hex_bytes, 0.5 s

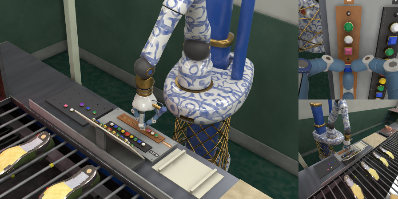R 2 1038 1311, 1 100 -1, -95 1 -30, 11, tips 0 -14 133, 12 7 133, -11 6 132. Base. Camera 1068, 1 57 82, 100 -2 0

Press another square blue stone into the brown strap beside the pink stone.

80D8068BB8238347FFFFF800800800800800800800800800800800800
